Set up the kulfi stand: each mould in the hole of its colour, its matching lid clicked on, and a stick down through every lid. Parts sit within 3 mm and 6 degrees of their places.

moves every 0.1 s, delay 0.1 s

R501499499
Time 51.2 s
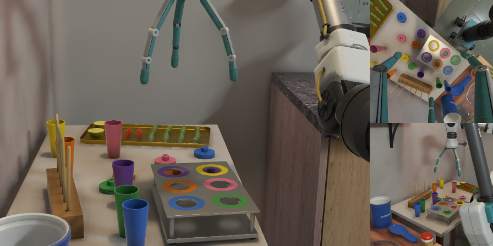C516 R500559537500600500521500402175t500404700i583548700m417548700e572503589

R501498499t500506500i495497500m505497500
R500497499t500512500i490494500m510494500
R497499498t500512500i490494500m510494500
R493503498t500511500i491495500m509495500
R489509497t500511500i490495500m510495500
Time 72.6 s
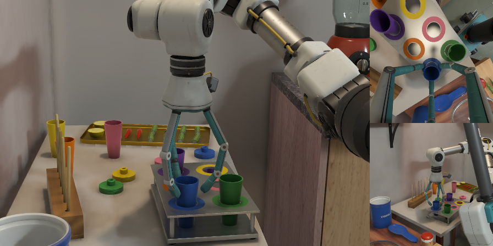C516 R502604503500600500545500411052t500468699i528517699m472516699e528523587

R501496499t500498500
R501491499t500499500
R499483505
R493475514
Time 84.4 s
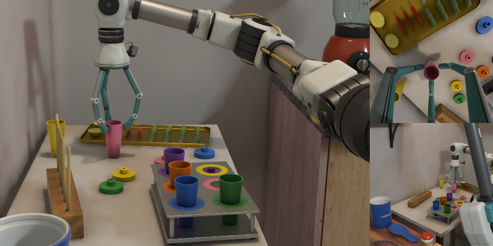C516 R458606603500600500545500411044t500473700i525514699m475514700e545554611

Rt500505500i496498500m505497500
Rt500501500i499499500m502499500
Rt500507498i491495498m510494497
R502496499t500513496i483490495m517490494
R503490498t500518494i478487492m522487492
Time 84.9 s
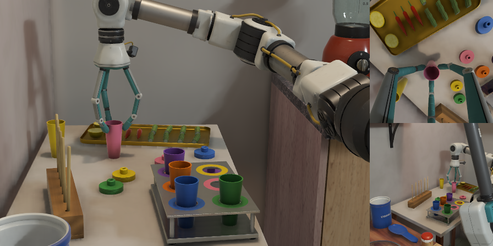C516 R458606603500600500545500411037t500476700i523513700m478513700e545554611

R508481493
R517473486t500516495
R529470476
R540472467
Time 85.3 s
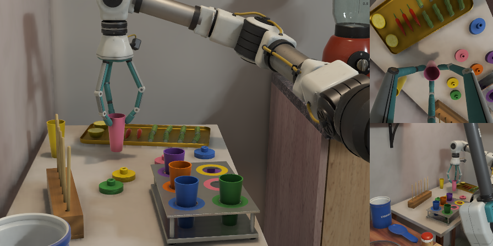C516 R461600600500600500545500411036t500477699i521513699m479513699e546554611

R543479464
R539486466e512512506
R533491470e511504504
R530493472e514498504
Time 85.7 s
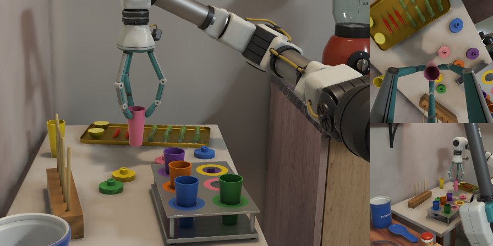C516 R474593589499600500545501411036t500477699i521513699m479513699e551559614

R533493467e515496504
R538492461e515496504
R542491455e513491502
R544491451e518480501
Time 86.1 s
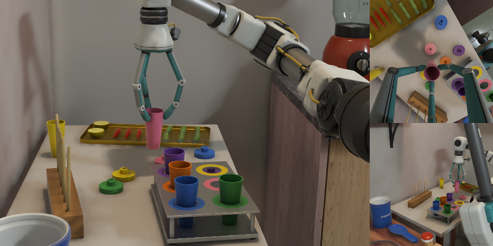C516 R485591577499600500545501411036t500477699i521513699m479513699e556557615

R543491448e522464497
R543491446e528449492
R541491444e528443487
R540491443e520450485
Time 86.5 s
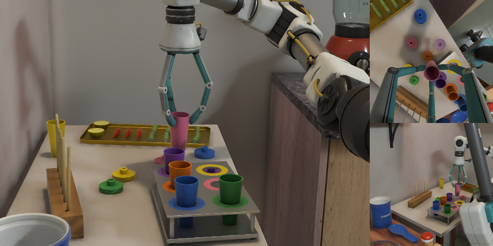C516 R500589559500600501546501411036t500477699i521513699m479513699e564545614

R537491442
R535492441
R532495443
R528500447
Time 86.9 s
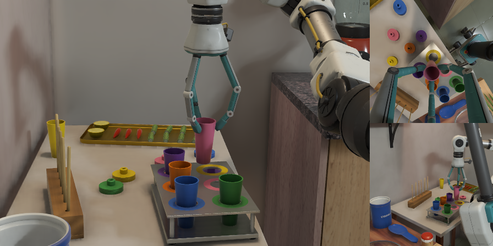C516 R512586539500600501545501411036t500477699i521513699m479513699e569527607

R521505459e492482487
R513509473e488497496
R506508487
hold
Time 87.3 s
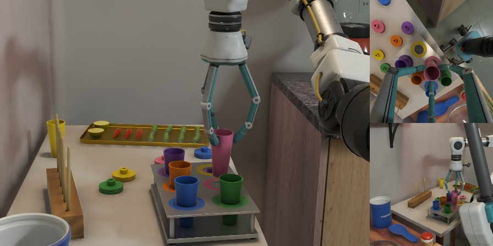C516 R519589526500600501545501411036t500477699i521513699m479513699e568517601

R502500498t500515496i480486492m520486492
hold
hold
hold
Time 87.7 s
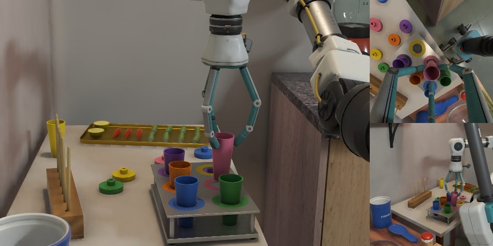C516 R519589526500600500545500411036t500477699i521513699m479512699e566518601

R500503499
R500509499
R500519499
R501525499
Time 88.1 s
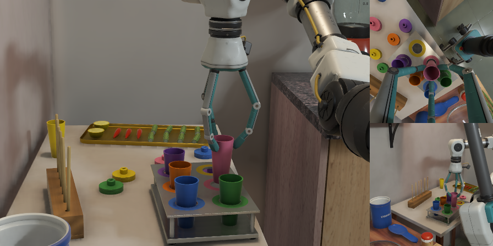C516 R519591526500600500545500411036t500477699i521513699m479512699e566518601

R501527500
R501524499
R501518499
R501512499t500512497i485490495m515490495
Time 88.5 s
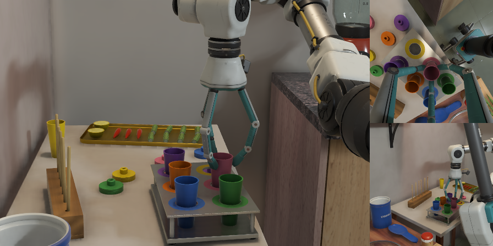C516 R519601526500600500545500411036t500477699i521513699m479512699e564520602

R501507499t500504499i495496499m505497499
Rt500499500i501500500m499500500
R501501499t500499500i501501500m499501500
Rt500499500i501501500m499501500
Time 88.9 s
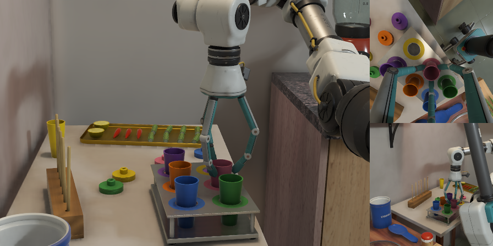C516 R519603526500600500545500411039t500475699i523513699m478513699e562521602

R501500499t500498500i502501500m498501500
Rt500494500i505503500m495502500
Rt500492500i506503500m494503500
Rm495503500
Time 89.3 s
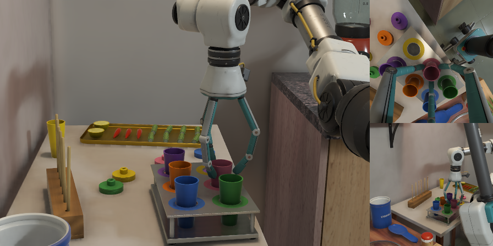C516 R519604526500600500545500411047t500470699i526515699m474515700e562521603

R501498499
R501493499
R499487501
R492478507
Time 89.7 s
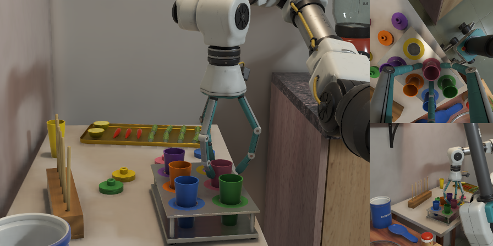C516 R519603526500600500545500411055t500466699i529517699m470517700e562521602

R482473514e502509506
R469476524
R458483533
R451491539
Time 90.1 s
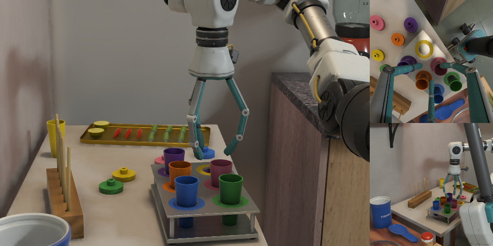C516 R511595531500600500546499411055t500466699i529517699m470517700e564522604

R449496541
R448499541
R448500541
R448500541
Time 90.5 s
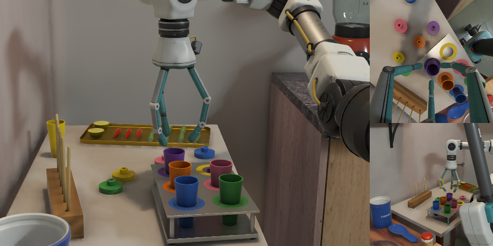C516 R493594546501600499546499411055t500466699i529517699m470517700e560527605

R448500541
R448500541
R448500541
R449500540
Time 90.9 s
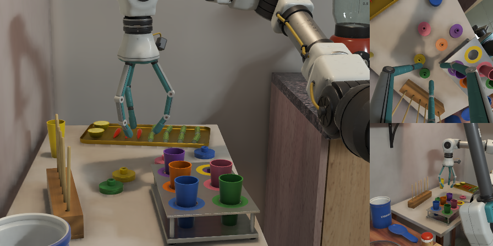C516 R475594561501600499545499411055t500466699i529517699m470517700e555527604

R449500540
R449500541
R448499541
R448499541
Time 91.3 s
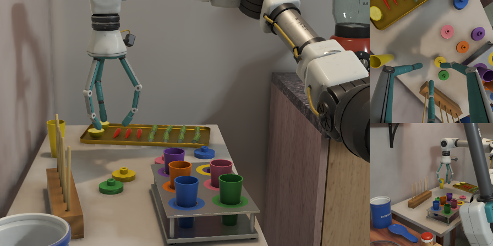C516 R457595576501600499545499411055t500466699i529517699m470517700e545525599

R448500540
R448500540
R449500540
R453501537
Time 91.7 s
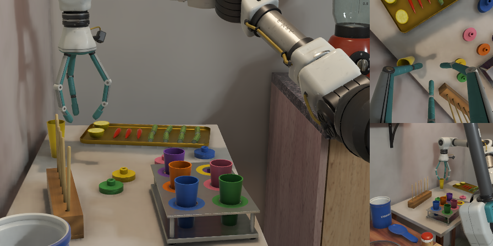C516 R439595591501600499545499411055t500466699i529517699m470517700e531526591

R459503533
R470505523
R482506514
R492503506
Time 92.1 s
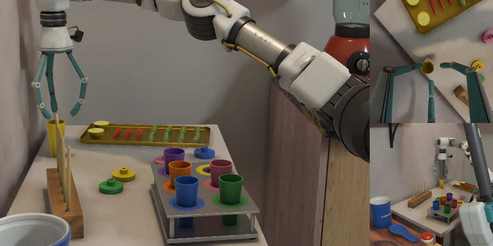C516 R425597602501600499546499411055t500466699i529517699m470517700e514534581

hold
R502499499
hold
hold
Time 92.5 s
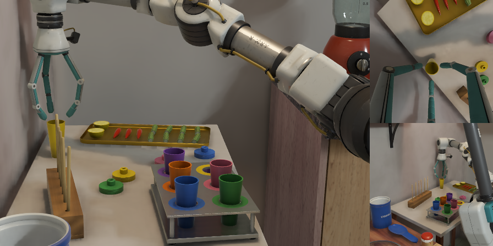C516 R423598603500600500546500411055t500466699i529517699m470517700e511537579

hold
R504504499
R504509498
R504515499
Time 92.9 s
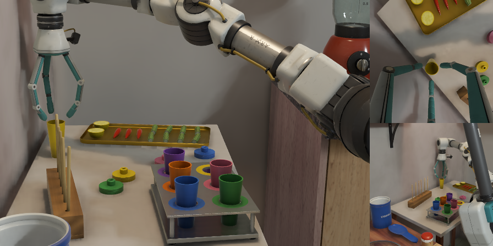C516 R423599603500600500546500411055t500466699i529517699m470517700e511537579

R504517499t500503500i498499500m502498500
R503516499t500505500i496498500m504497500
R503511499m504497500
R503505498t500505500i496497500m505498500
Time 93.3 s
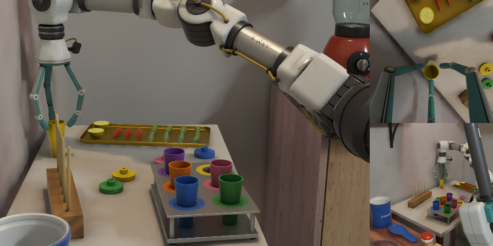C516 R424605603500600500546500411049t500470699i527516699m473515700e512537582

Rt500505500i496497500m505498500
Rt500505500i496498500m505498500
Rt500505500i496498500m504497500
R502499499t500501500i499500500m501499500
Rt500506498i491495497m509494497
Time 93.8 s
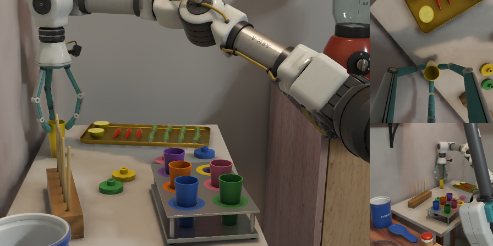C516 R424606603500600500545500411039t500475700i523513700m477513700e513537582

Rt500512496i483490494m517490494
R504497498t500517495i479487493m522487492
R507492496i480488493
R515488491t500513497i483491495m518489494
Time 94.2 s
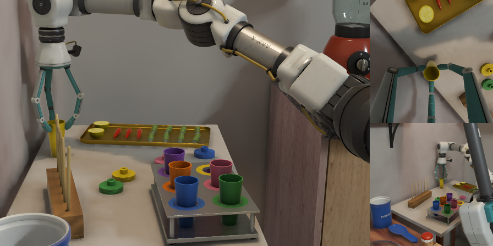C516 R424606603500600500546500411036t500477699i521512699m479513699e513538582

R526485484t500510497i486493496m515491495e523487517
R539485477
R548485472
R554486468t500511497i485492495m516490494
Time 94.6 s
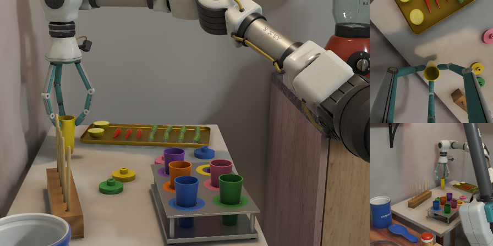C516 R433602598500600500545500411036t500476699i522512699m478513699e522532588

R556487466t500513497i483491495m518489494
R557487465t500514496i481490494m521488493
R557488465t500515495i480489493m521487492
R557488466t500515496
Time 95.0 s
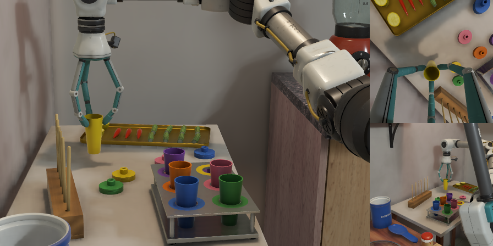C516 R451597586499600500545501411036t500477699i521512699m479513699e539527598

R557488466e532511520
R556488466e529514519
R556488466
R556488466
